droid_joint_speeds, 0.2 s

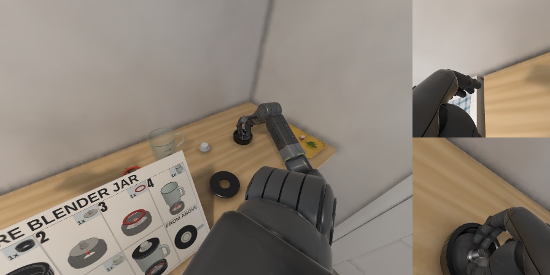R joints -21 45 57 93 51 -75 -6, 260 -691 35, 1 0 -100, 87 -50 1, 28, tips 15 26 124, 24 68 125, 7 68 125, -10 41 61, -21 39 56. L joints 97 29 -79 90 63 -86 60, 563 97 250, 0 0 -100, -100 -1 0, 96, tips 15 12 123, 21 -106 124, 4 -106 125, -13 -107 122, -28 -104 102. Torso joints 354. Base. Head -54 41. Camera 45 -71 555, 45 -61 -66, -80 -59 1

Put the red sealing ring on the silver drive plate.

[-0.01, 0.04, 0.05, 0.03, 0.02, -0.07, 0.02, 0.71, 0.000, 0.000, 0.000, 0.000, 0.000, 0.000, 0.000, 0.000, 0.000, 0.000, -0.005, 0.007, -0.001, 0.003, 0.009, 0.00, 0.00, 0.00, 0.00, 0.00, 0.00, 0.00, 0.00, 0.000, 0.000, 0.000, 0.000, 0.000, 0.000, 0.000, 0.000, 0.000, 0.000, 0.000, 0.000, 0.000, 0.000, 0.000, 0.000, 0.000, 0.000, 0.00, 0.00, 0.00]
